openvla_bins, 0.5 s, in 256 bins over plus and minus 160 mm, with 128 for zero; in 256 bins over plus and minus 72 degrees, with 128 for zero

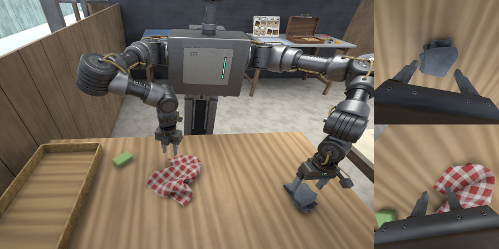R -79 123 859, 1 80 60, 95 19 -26, 43. L 457 236 711, -3 80 61, -100 3 -8, 91. Base. Camera 683, 3 -79 -61

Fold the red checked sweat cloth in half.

128 128 128 128 128 128 99 70 70 100 128 128 128 154 128 128 128
